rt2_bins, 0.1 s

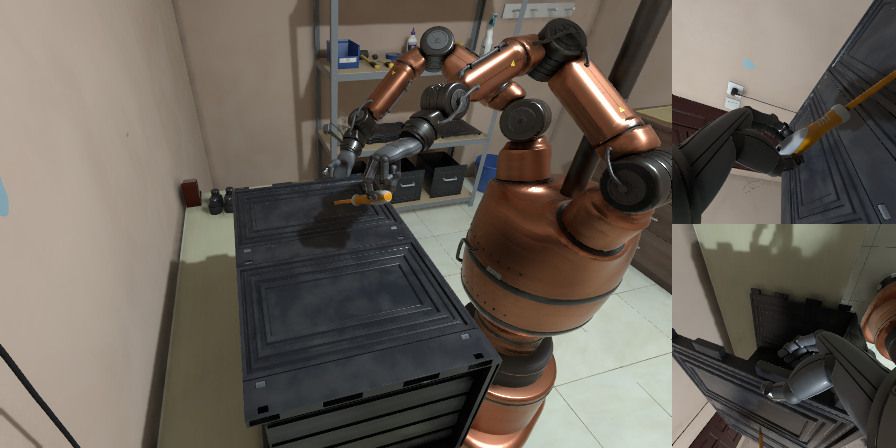R 574 -234 304, 71 70 0, 0 0 -100, 43, tips 13 14 104, 18 68 105, 3 71 105, -10 71 102. L 542 70 435, 24 33 -91, -93 -19 -32, 23, tips 13 -20 105, 20 -56 105, 5 -56 105, -8 -36 47. Camera 776 612 788, -21 -78 -59, -97 26 1

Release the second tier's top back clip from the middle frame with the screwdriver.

0 133 134 128 128 128 128 114 128 129 128 128 128 128 128 127 128 128 128 128 128 131 135 142 126 115 229 128 128 128 128 128 128 128 128 128 128 128 128
